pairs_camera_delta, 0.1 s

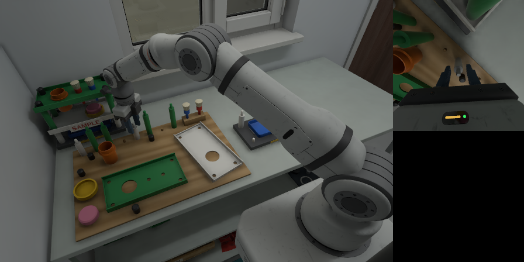R -240 -18 910, 6 72 69, 34 -66 67, 38. Base. Camera 674, -5 -72 -69

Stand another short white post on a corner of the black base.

position x=+0 y=+10 z=+9 rotation rx=+0.0 ry=+0.0 rz=+0.1 | base forward=+0 left=+0 turn_left=+0.0
